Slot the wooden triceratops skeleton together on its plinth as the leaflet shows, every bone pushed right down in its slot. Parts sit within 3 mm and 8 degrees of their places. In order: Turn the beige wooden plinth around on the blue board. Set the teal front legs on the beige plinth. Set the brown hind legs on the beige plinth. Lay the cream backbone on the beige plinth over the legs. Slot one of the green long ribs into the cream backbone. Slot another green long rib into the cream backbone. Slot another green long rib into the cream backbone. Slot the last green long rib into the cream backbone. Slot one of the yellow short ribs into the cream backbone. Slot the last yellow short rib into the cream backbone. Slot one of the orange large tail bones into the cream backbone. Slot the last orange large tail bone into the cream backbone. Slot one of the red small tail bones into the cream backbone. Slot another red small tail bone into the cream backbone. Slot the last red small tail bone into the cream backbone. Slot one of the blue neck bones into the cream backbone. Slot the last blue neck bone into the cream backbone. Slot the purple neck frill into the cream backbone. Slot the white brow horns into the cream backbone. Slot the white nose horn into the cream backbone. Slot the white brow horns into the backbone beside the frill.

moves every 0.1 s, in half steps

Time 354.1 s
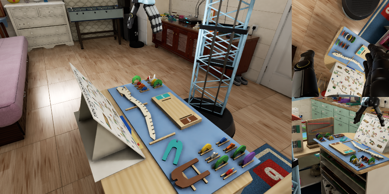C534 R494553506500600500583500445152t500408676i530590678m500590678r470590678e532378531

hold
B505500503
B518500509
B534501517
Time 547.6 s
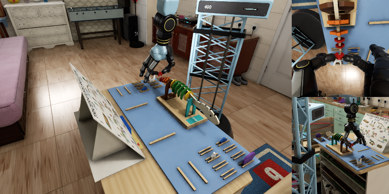C534 R516608471495599513407501463020t500475658i530594676m500518660r470594676e537425456

hold
R499500497502490501500
R498500496504482500500
R499502494504484500500
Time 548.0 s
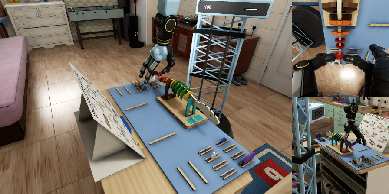C534 R516608471494599514410501456020t500475658i530594676m500518660r470594676e538426454

R499506497
R499510502
R499514502
R500516500
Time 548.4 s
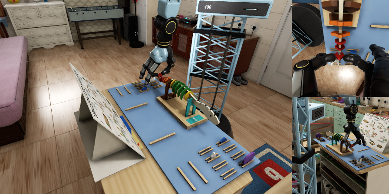C534 R516610471494599515411501454020t500475658i530594676m500518660r470594676e539428452

R501518498
R500518500
R500518500
R500516500
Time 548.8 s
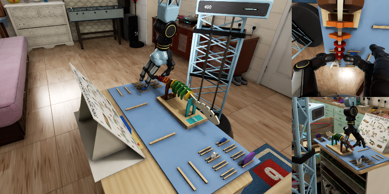C534 R516614471494599515411501455020t500475658i530594676m500518660r470594676e537431451

R500512500
R500508500
hold
hold
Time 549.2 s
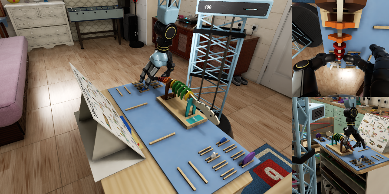C534 R516615471494599515411501455020t500475658i530594676m500518660r470594676e536433451

hold
Rt500503499m500496498
Rt500500499m500499500
Rt500499500m500501500
hold
Rt500498500m500502500
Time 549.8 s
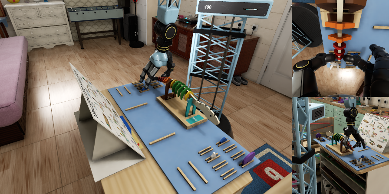C534 R516615471494599515411501454021t500474658i530594676m500518660r470594676e536433451

Rt500497500i500513494m500506500r500512494
Rt500497500i500517491m500507500r500517491
Rt500499500i500520488r500521488
Ri500518488r500515490
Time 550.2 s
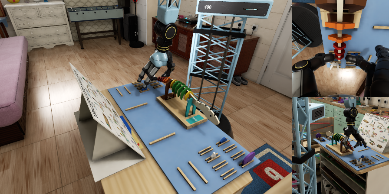C534 R516615471494599515411501454030t500472658i530610668m500525660r470610668e536433451

Ri500514490r500512492
R500490500t500499500i500508493m500502500r500509493
R499476502t500498500i500503497m500503500r500506495
R492466502497500501500i500502498
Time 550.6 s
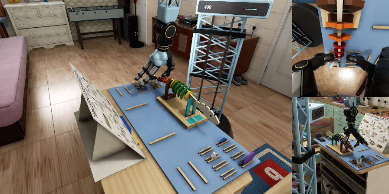C534 R516613471494599515411501454032t500471658i530621660m500527660r470622659e537431451

R482472505492500497500t500498500i500505496r500504497
R466484509488500497500
R452500514486500496500i500503497r500503498
R445510512486500496500
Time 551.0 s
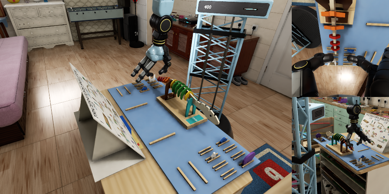C534 R510610472495600508411499454035t500470658i530625657m500528660r470625657e529426463

R445522512484500495500
R444534513483500496500
R445546515483500496500
R456558509483500496500
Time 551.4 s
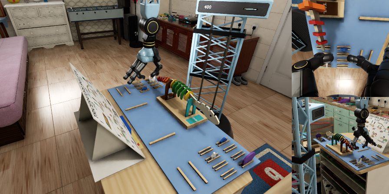C534 R499616474498600499411497454036t500469658i530625657m500528660r470624658e512432481

R469564504488500497500
R486560500491500499500
R495546497
R501524498
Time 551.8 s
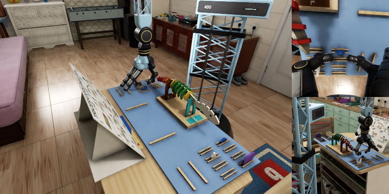C534 R495628475499600493411496454036t500469658i530625657m500528660r470624658e501443490

hold
hold
hold
R501516498
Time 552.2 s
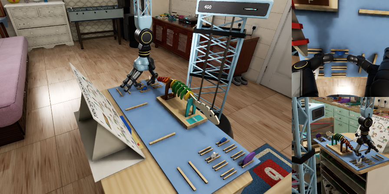C534 R495628475499600492411496454036t500469658i530625657m500528660r470624658e501444491

R501530498500498500500
R503532499
R501522498
hold
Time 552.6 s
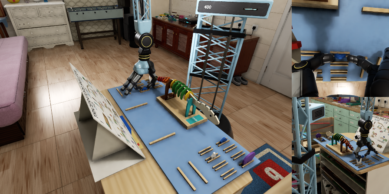C534 R495634474499600492412496453036t500469658i530625657m500528660r470624658e499450490

hold
R500500500
Rt500504500m500496500
Rt500505500m500495500
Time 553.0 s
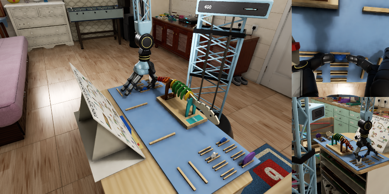C534 R495634474499600492412496453033t500471658i530625657m500527660r470624658e499450490

Rt500505500m500495500
Rm500495500
Rt500499500m500498499
Rt500500499i500496503m500495498r500499501
R500494500t500501498i500493506m500495497r500496503
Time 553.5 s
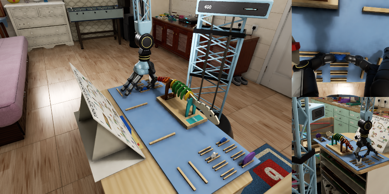C534 R495634474499600492412496453027t500473658i530622659m500523660r470623659e499450490

R500482500t500503498i500493506m500495498r500494505
R501462498i500493506r500495504
R504442498t500504499i500492506m500495499r500492506
R508422491i500492506m500494498r500492506
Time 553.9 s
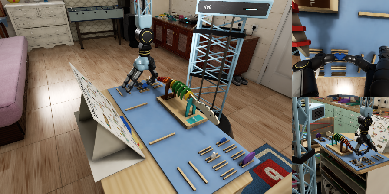C534 R496626474499600492412495453026t500473657i530614666m500522660r470615665e501443490

R516410482t500505498i500492505m500493497r500492506
R526406467t500506498i500492505m500492497r500492505
R538410453i500493504r500494504
R548422441i500492504r500495503
